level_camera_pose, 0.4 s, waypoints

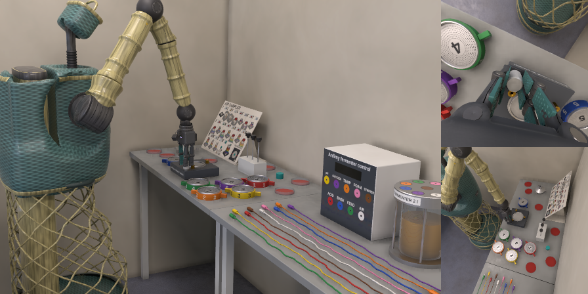R -147 693 2621, 1 100 0, -54 0 84, 26. Base. Camera 780, 0 23 97, 100 -2 0
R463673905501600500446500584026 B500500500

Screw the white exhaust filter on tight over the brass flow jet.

R463674905501600500447500585037
